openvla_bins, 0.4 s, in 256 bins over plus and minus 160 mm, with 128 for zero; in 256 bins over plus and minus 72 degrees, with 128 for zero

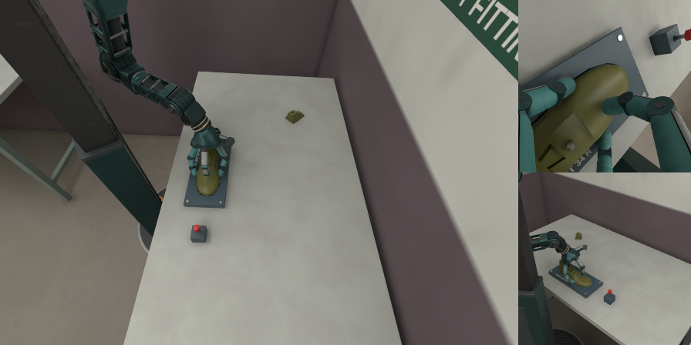R -170 7 805, -3 95 31, -83 15 -53, 52, tips 0 -46 152, 5 3 141, -44 25 152. Base. Camera 724, 4 -57 -82

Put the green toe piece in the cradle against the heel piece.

128 128 127 128 128 128 95 129 104 134 130 128 128 91 138 140 128 128 128
